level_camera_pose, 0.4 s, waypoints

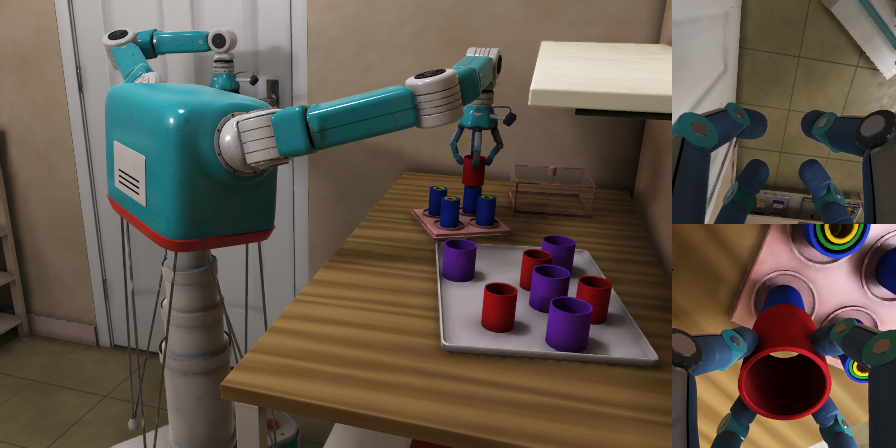R 319 333 1400, 0 100 0, -99 0 15, 45, tips 0 -29 123, 29 0 123, 0 29 123, -28 0 123. L -318 313 1834, -1 100 0, 59 0 -81, 31, tips 0 23 123, 22 0 123, 0 -22 123, -22 0 123. Base. Camera 474, 0 33 94, 100 -1 0
R580583600500600500401500515045t500500500i500500500m500500500r500500500 L421578709499600500559500419031t500500500i500500500m500500500r500500500 B500500500

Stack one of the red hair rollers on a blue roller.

R580588600500600500401500515031t500504498i494500497m500495498r506500497 L421578709499600500559500419032i501500500m500499500r499500500
